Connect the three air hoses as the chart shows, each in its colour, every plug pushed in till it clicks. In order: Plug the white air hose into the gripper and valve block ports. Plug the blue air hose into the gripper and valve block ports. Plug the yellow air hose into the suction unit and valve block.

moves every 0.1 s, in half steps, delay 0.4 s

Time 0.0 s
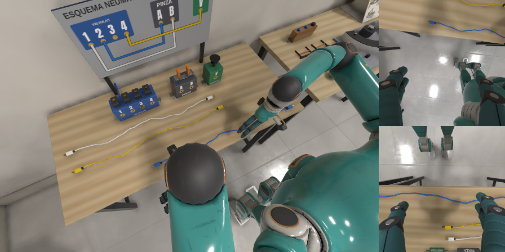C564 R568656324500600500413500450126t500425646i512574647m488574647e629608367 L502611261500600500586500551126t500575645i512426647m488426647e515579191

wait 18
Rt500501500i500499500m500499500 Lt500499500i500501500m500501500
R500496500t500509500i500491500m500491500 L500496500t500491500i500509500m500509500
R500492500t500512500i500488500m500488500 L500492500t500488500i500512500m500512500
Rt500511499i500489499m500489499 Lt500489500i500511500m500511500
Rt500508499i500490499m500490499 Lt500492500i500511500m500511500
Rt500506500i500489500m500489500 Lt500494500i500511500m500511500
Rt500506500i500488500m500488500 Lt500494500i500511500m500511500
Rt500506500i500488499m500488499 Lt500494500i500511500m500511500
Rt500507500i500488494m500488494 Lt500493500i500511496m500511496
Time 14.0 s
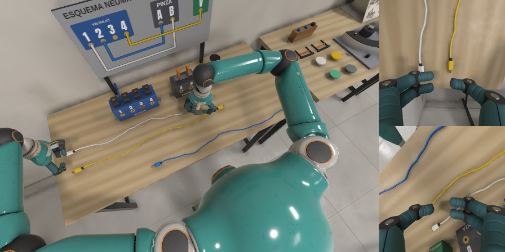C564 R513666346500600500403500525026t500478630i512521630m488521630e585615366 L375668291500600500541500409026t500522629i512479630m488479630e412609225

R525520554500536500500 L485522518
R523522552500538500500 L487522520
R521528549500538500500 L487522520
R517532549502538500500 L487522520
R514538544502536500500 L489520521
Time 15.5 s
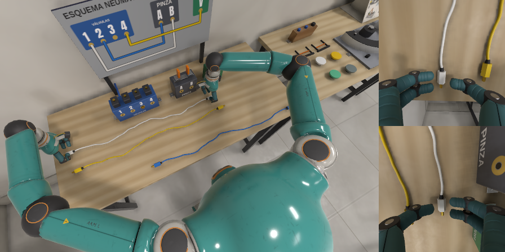C564 R525684377500600500458500591026t500478630i512521630m488521630e599622366 L366684305500600500541500409026t500522629i512479630m488479630e412619245

R498522498 L502524502
R500520500500502500500 L502524502e502500502
R502520500 L500522500e499502506
R500518500 L500516500
R498512500 L500512500
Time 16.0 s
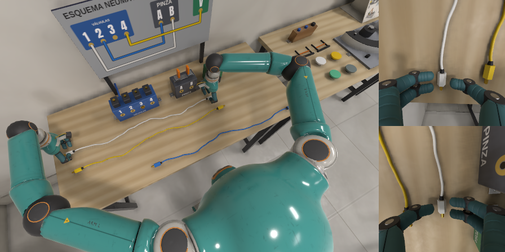C564 R525686377500600500458500591026t500478630i512521630m488521630e599623366 L367686305500600500542500409026t500522629i512479630m488479630e412620245

R500506500 L500506500
hold
hold
hold
Rt500499500
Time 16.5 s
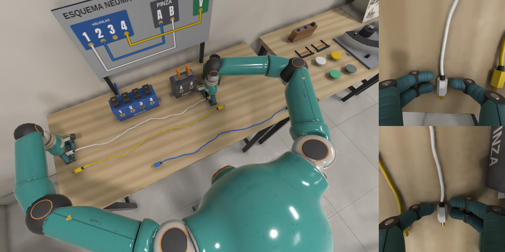C564 R525691377500600500459500591026t500478630i512521630m488521630e599625366 L367691305500600500542500409026t500522629i512479630m488479630e412622246

Rt500504500i500496500m500496500 Lt500496500i500504500m500504500
Rt500505500 Lt500495500
Ri500495500m500495500 Li500505500m500505500
Rt500503500i500495500m500495500 Lt500497500i500504500m500504500
Rt500502500i500495500m500495500 Lt500498500i500504500m500504500
Rt500498500i500495500m500501500 Lt500497500i500504500m500505500
Ri500495500m500501500 Lt500502500i500504500m500499500
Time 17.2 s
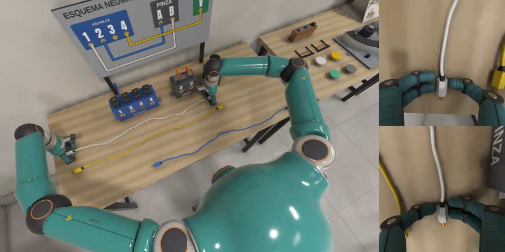C564 R525691377500600500459500591019t500482629i512518630m488518630e599625366 L367691305500600500542500409019t500518629i512482630m488482630e412622246

Ri500495500 Li500504500m500499500
Ri500495500 Li500504501
Ri500495500 Li500505500
Rt500505498i500497498m500497498 Li500505500
Rt500513494i500492495m500490496 Lt500498500i500501500
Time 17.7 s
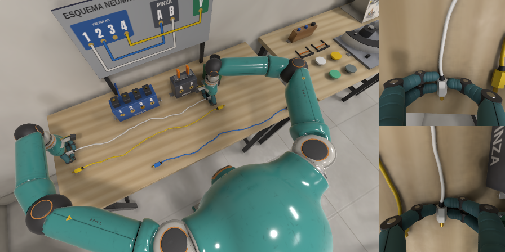C564 R525691377500600500459500591015t500482629i512511630m488516631e599625366 L367691305500600500542500409014t500518629i512488630m488484631e412622246

Rt500520489i500487491m500485492 Lt500492497i500504497m500505498
Rt500520488i500485490m500485492 Lt500488494i500507495m500509496
Rt500518489i500486491m500486493 Lt500487493i500509494m500510495
R500492500t500514492i500488493m500489495 L500492498t500486493i500511494m500511495
R500480498500498500500 L501480494t500486492i500512493
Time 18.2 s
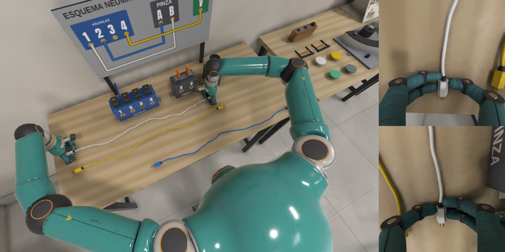C564 R525691377500600500459500591010t500484629i512508630m488513629e599625366 L367691305500600500542500409014t500519629i512491631m488484631e412622246

R501466496500492500500 L503462490500508500500
R503458496500482500500 L508448489500518500500t500486492m500511494
R503456494498472500500 L508432485500526500500
R503456494498466500500 L511422481500532500500
R503456496500464500500 L513418480500536500500
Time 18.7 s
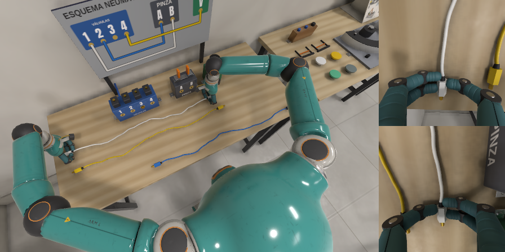C564 R526688377500600500458500591009t500485629i512509630m488513630e599624366 L367688304500600500541500409009t500515629i512491630m488486630e412621245

R503456496500464500500 L518420484500536500500t500488493i500511494m500510495
R503456494500464500500e498476498 L535430495500534500500t500490494i500509495m500508496
R503456494500464498500e503472496 L553444508498534500500i500510495m500509496
R501458494500464500500 L568468520498534500500t500491495i500509496m500508497e506478489
R497458493500464500500 L577490529500534500500t500490494i500510495
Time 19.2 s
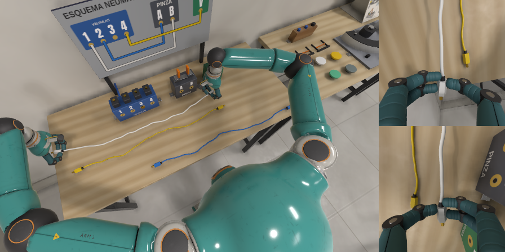C564 R526676376500600500434500575009t500485629i512509630m488513630e600619366 L370669300500600500514500401009t500515629i512491631m488486630e412613238

R493458491500464500500 L578502533500534500500m500509495
R488464484498464500500 L578506535500534498500
R479472481500464500500 L580504536500536498500t500490495m500508496
R469484477500466498500 L580504536500536500500t500493496i500507496m500506497
R465500477500466498500 L578504535500534500500t500495498i500505498m500504499
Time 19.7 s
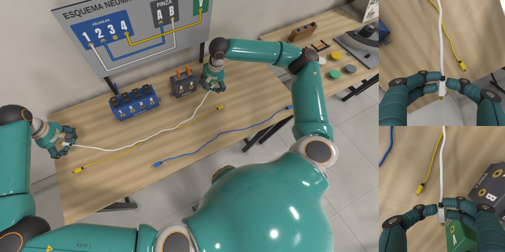C564 R526663374500600500410500545009t500485629i512509630m488513630e600612365 L389659305499600500479500402009t500515629i512491631m488486631e412607234

R464512481500464500500 L578504535498534498500e508492531
R467522487500464502500 L578504535498534498500e507496535
R471528494500464502500 L577504537500534500500e507502535
R478534501500464500500 L576512537500534500500i500507496m500505497e508504542
R483540508500464500500 L569522538500534500500t500493496m500506497e510508546
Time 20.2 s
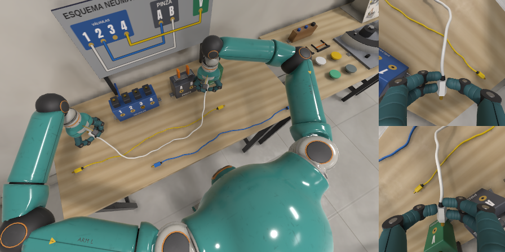C564 R519660368500600500401500516009t500485629i512509630m488513630e594612365 L408660314499600500451500413010t500516630i512491632m488486631e413607239

R488542512500464500500 L549542541500534498500e510516542
R490542515500464500500 L524560542500534498500
R490538517502468500500 L503564537502530500500t500492496i500508496m500507497
R491540519500474500500 L492564531502526500500
R491534521500480500500 L488550529502520500500t500491495i500509495
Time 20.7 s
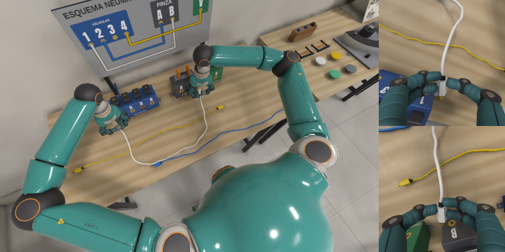C564 R512669368500600500402500481009t500485629i512509630m488513630e587616366 L428664325500600500425500434010t500516630i512491632m488486631e415607250

R489528523502488500500 L488534525500512500500t500492496i500507496m500506497
R491518519 L489516519500506500500t500495497i500505497m500504498
R494508513500498500500 L492506513
R497500508 L497500508
R497498504 L497500504
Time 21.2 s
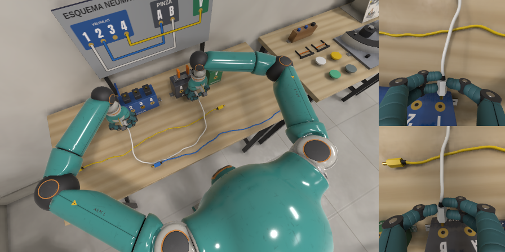C564 R510679373500600500410500457009t500485629i512509630m488513630e584622366 L428679334500600500411500454009t500516630i512492632m488487631e417615259

hold
Lt500493497i500506497m500505498
hold
Lt500492496i500507496m500506497
hold
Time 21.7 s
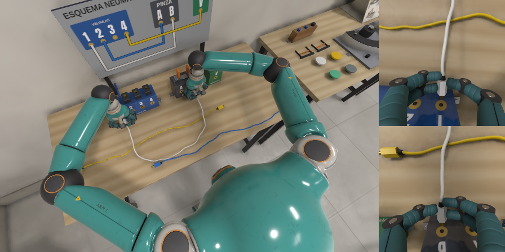C564 R508681376500600500410500455009t500485629i512509630m488513630e582624366 L427681337500600500410500456010t500516630i512492632m488487631e418617262

R499500506502500502500 L499496506500498500500
R498498512504502503500 L496494512t500491495i500508495m500507497
R498498512 L496496512500498500500
R497498510502500500500 L497500510
R495500509 L495500509t500493496i500506496m500505497
R495500509 L495500509t500495498i500505498m500503499
R495500507 L497500508
R497500506 L497500506
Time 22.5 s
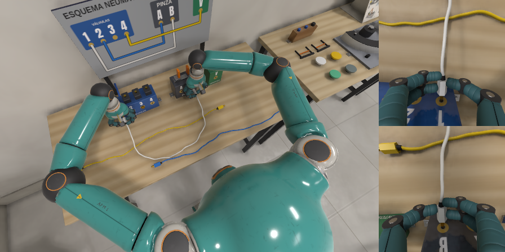C564 R508680378499600502410500456009t500485629i512509630m488513630e583624366 L426680339500600500411500454009t500516630i512492632m488487631e419617264

Rt500516490i500486492m500487494 L497500506t500494497i500506497m500504498
Rt500518489i500485491m500485493 Li500506496m500505497
Rt500519487i500483490m500484491 Lt500493496
Li500507496m500506497
Rt500520487m500484491
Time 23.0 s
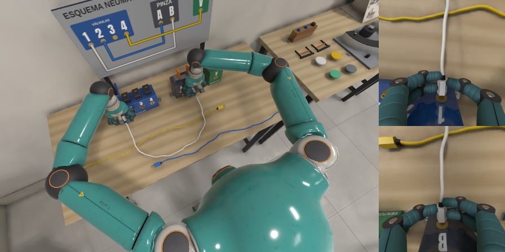C564 R507680380499600502410500456009t500485629i512509630m488513630e581624366 L425680340500600500411500454010t500516630i512492632m488486631e420618266

R497500506i500483489 L497500506i500506497m500505498
R497500510500502500500 L495498509498500500500t500495497i500505497m500503498
R494502515 L492498517
R491502523 L487500522
R491502523 L489502521
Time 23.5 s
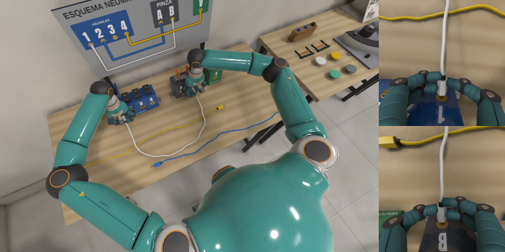C564 R507680380499600502410500456009t500485629i512508631m488513630e581624366 L425680340500600500411500454009t500516630i512492632m488487631e420618266

R491500523 L487500520
L485502520
L487502518
R497502508 L495502507
R500502502 L498502500
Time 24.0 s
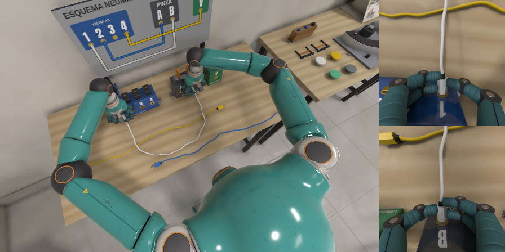C564 R506680381499600502410500456008t500485629i512508631m488513630e579624365 L425680342501600498411500455009t500515630i512491632m488487630e422618269

R500502498 L500502498
R503502496500500500500 L501502496
R503502496 L501502496
Rt500518488i500484490m500485492 L501502496
Rt500520486i500483489m500483491
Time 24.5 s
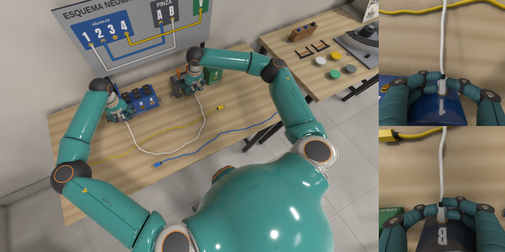C564 R506680382499600503410500457008t500485629i512508631m488513630e579624366 L424680343500600499411500455009t500515630i512491632m488487630e422618269

hold
Rt500519486 Li500505497m500503500
R500500498t500514491i500489493m500489494 L500500498t500499499i500501498m500501500
R500498500t500502497i500502498m500499498 L500498500t500504500i500493499m500496501
R500496498t500494500i500512499m500507500 Lt500507500i500488499m500492501
R503492496t500492500i500513499m500508500 L502494498t500507500i500488499
R503482492t500492501m500508501 L503482492t500504500i500493500m500495500e497484492
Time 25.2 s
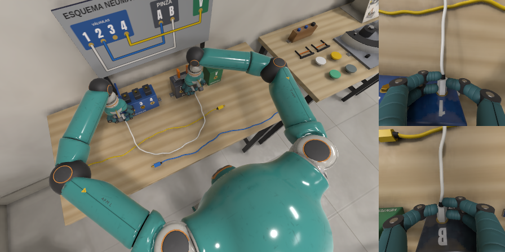C564 R506680382499600503410500456008t500486629i512508631m488513630e580624366 L424680343500600499411500454008t500515629i512491632m488487630e421618268

R506472487t500496501i500504501m500503501e508480501 L506470489
R515464468t500499500e522472501 L511468479
R529464452500502500500t500501500m500499500 L517470468500498500500
R550472445500510500500 L520474460500492500500
R572484450500518500500 L522486457500482500500
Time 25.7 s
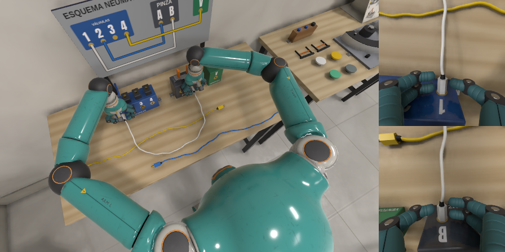C564 R506678381499600503410500456025t500478629i512520630m488521630e580623366 L424678342500600499411500454025t500522629i512480630m488480631e421617267

R588494466498526500500 L524492457498474500500
R597502484496532499500 L528496458498468498500
R600506494498536500500 L530498460500466498500
R602506496498536500500 L532500460500466500500e492486471
R602506496498536500500 L534504462498466500500
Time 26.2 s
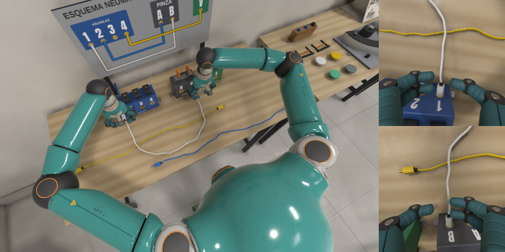C564 R517670369499600504407500463027t500478630i512521631m488521631e593618366 L429671333500600500415500448026t500522629i512479631m488479631e418612259

R600504496498536500500e598476462 L534506462498466500500
R600506496498536500500 L534506462498466500500
R600506496498536500500 L533506464500466498500
R600506496498536500500 L535508465500466498500
R600504496498536500500 L535508465498466500500
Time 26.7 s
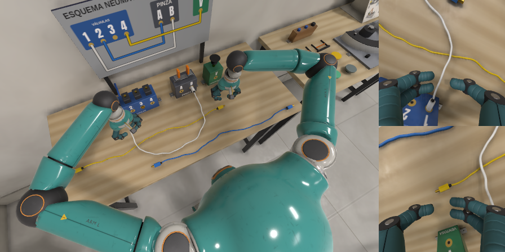C564 R545671367499600503400499495026t500478630i512521631m488521631e620615361 L437671323500600500435500424026t500522629i512479631m488479631e415610251

R600506496498536500500 L533506464498466500500
R602506496500536500500 L533506464500466500500
R602504496500536500500 L535508465500466500500
R600504496498536500500 L536508463498466500500
R600506496498536500500 L536508463498466498500
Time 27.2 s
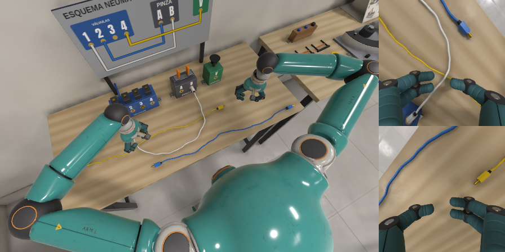C564 R572673365500600502404499529026t500478630i512521631m488521631e644608345 L447672313500600500463500407026t500522629i512479631m488479631e414609245

R602506496498534500500e532474418 L533508464500466498500e501492490
R602508496500534500500e525478423 L533512466500466500500
R596512495500536500500e518478434 L533514466498466500500
R581522495498536500500e509482453 L531522468498466500500
R561532497498536500500e504490474 L524530473500466500500
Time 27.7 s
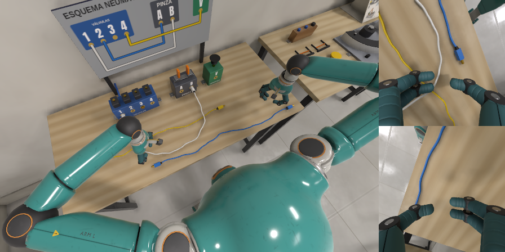C564 R600674364500600501420499560026t500478630i512521631m488521631e659598322 L457674303500600500494500400026t500522629i512479631m488479631e413608242

R539534497500532498500 L517532480500470500500
R518528499500526498500 L512528490500474500500
R508520499500520500500 L505522493498480500500
R504512501500512500500 L503512496500488500500
R502506500500506500500 L502504500500494500500
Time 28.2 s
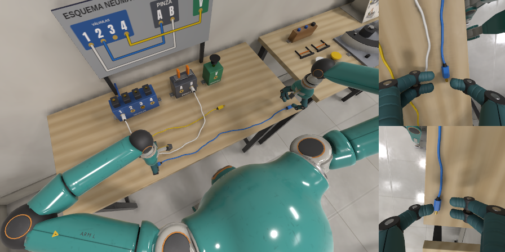C564 R623679363499600500445500583026t500478630i512521631m488521631e664593307 L465680294500600500526500403026t500522629i512479631m488479631e413608241

hold
L500500500
hold
hold
R500508498 L500508502
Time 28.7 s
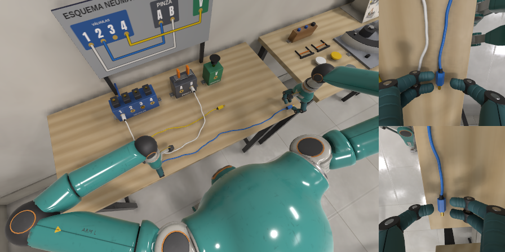C564 R626684363500600500459500591026t500478630i512521631m488521631e663593307 L467684292500600500541500409026t500522629i512479631m488479631e413610243

R498516498 L499516504
R498518500 L499518504
R498518500 L499518504500502500500
R500518500 L500518502
R500518500 L500516500
R500512500 L500512500
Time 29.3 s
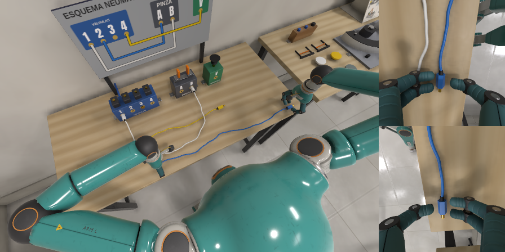C564 R626687363500600500459500591026t500478630i512521631m488521631e663593308 L467687293500600500541500409026t500522629i512479631m488479631e413611244

R500506500
L500502500
hold
hold
hold
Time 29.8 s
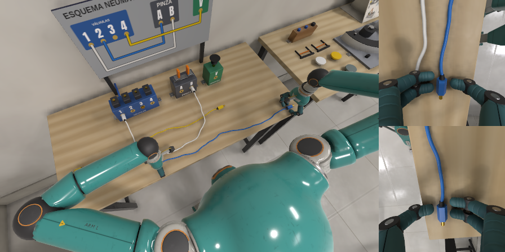C564 R626691363500600500459500591026t500478630i512521631m488521631e663594310 L467691293500600499540500409026t500522629i512479631m488479631e413613245

Rt500505500i500495500m500495500 Lt500494500i500505500m500505500
hold
Ri500495500m500495500 Lt500495500i500505500m500505500
Rt500503500i500495500m500495500 Lt500497500i500505500m500505500
Ri500495500m500495500 Lt500498500i500505500m500505500
Rt500498500i500495500m500500499 Lt500503500i500505500m500499500
Ri500495499 Li500505500m500499500
Ri500495499 Li500505500
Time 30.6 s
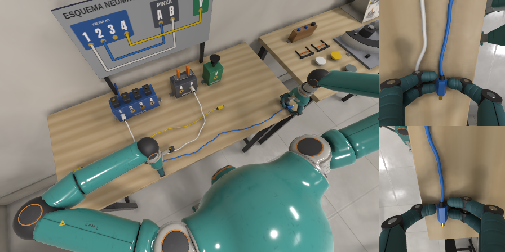C564 R626691363500600500459500591018t500482630i512517631m488517631e663594310 L467691293500600500540500409016t500517629i512484631m488483631e413614245

Ri500495500 Li500505500
Ri500495500 Li500506500
Rt500503499i500500499 Lt500492497i500504497m500505498
Rt500510496i500496497m500495498 Lt500487494i500507494m500509495
Rt500516492i500491494m500490495 Lt500486493i500508494m500510495
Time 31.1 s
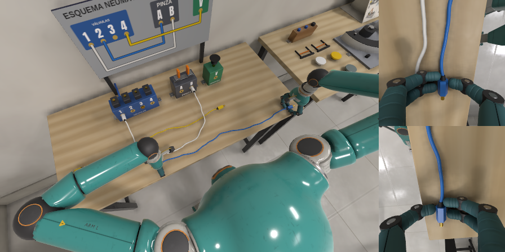C564 R626691363500600500459500591015t500481630i512510630m488515630e663594310 L467691293500600500540500409015t500519630i512490631m488484631e413613245

Rt500519488i500486491m500486493 Lt500487493i500510494m500509496
R500496500t500516490i500486492m500488494 L500496502t500486492i500512493m500510495
R500486500t500513492i500488494m500489496 L500486500t500486492
R500470500500496500500 L500472500500506500500t500486492m500511495
R500454498500486498500t500514491m500489495 L500458500500514500500
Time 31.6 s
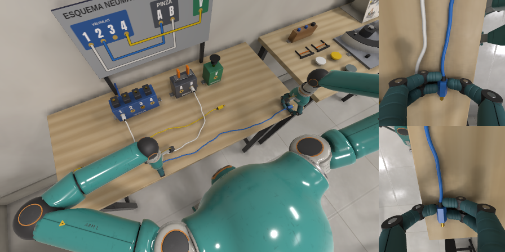C564 R626691363500600500459500591010t500484629i512509630m488514629e663594310 L467691293500600499541500409010t500516629i512492630m488487629e413614245

R500438498500478498500 L500450498500520500500
R500422500498476498500e508500471 L500448498500524500500
R496410499498474498500 L500448500500526500500
R486402500498472498500t500515490i500486492m500488494 L500448500500526500500
R462416499498472498500t500517489i500485491m500486493 L500448502500526500500
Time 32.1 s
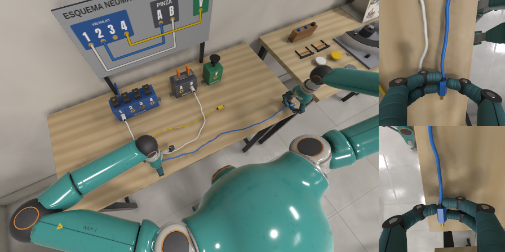C564 R626683363501600500453500588009t500485629i512508630m488513630e663592305 L467684293500600500534500406009t500516629i512492631m488487630e413609243

R428444498498472498500t500519487i500484490m500485492 L497448504500526500500
R403474498498472498500t500520486i500483489m500484491 L495450509500526500500e507474495
R395492499498472498500t500519487i500484490m500486492 L490454517500526500500
R393500499498472498500t500515490i500487493m500488494 L484462526500526500500
R391504497498472498500t500515491m500489495 L479472535500526500500
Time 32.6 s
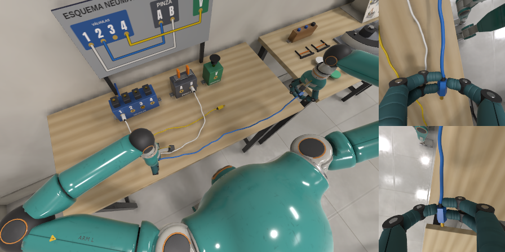C564 R620660362503600500432502573008t500485630i512508630m488513630e664593306 L467669293500600500510500401009t500516629i512492631m488487630e414604240

R391504497498472498500 L476484541500526500500
R393504497498472500500 L473496545500526500500
R393504497500474500500 L473502545500526500500
R393504497500474498500e408536592 L473502545500526500500
R393502497498472498500 L473504547502526500500
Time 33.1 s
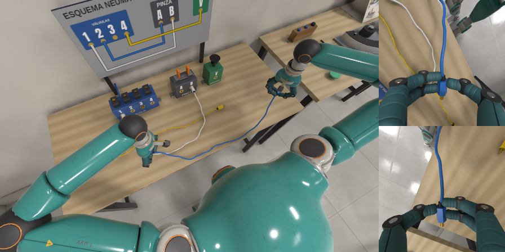C564 R594658362505600500416504555008t500485630i512508631m488513630e657599327 L463659299500600500488500401009t500516629i512492631m488487630e415601241

R393502497498472498500 L473504547502526500500
R393504497500472498500 L471504544500526500500
R393504497500472500500 L471504544500526500500e507502523
R393502497498472500500e393498531 L473506545502526500500
R393502497500472498500e390488521 L475506545502526502500
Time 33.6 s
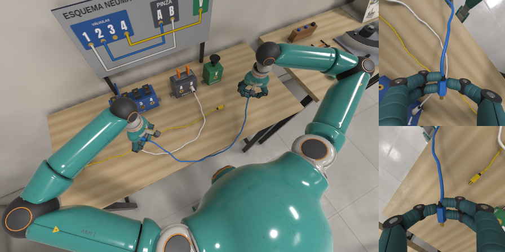C564 R562659361507600500404507528009t500485630i512507631m488513630e628612357 L455659312500600500461500408009t500516629i512492631m488487630e416604249

R394502495500472498500t500517489i500486492m500487494e393482511 L476510543502526502500
R394504495498472500500t500519487i500484491m500486493e394486503 L474516543502526500500
R393504499500472500500t500521485i500483489m500484491e397496497 L476524541500526500500
R395508499500472500500e394504491 L480530538502526500500
R406528507500472498500e409514487 L484538530502526500500
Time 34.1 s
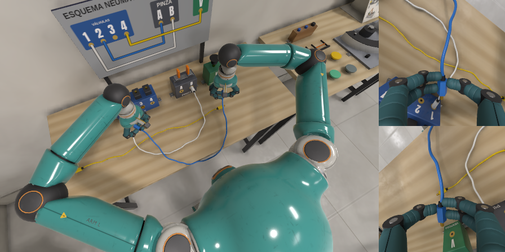C564 R535659360509600502401509505009t500485630i512507631m488513630e603613365 L449660323500600499441500419009t500516629i512492631m488487630e418605255

R423554517500472500500e427526488 L484542526502526500500
R446570527500472500500 L488544525500526500500
R469572532500474500500 L491546523500526500500
R486558530500478500500 L491542523502522500500
R490542527500484500500 L489534523502516500500
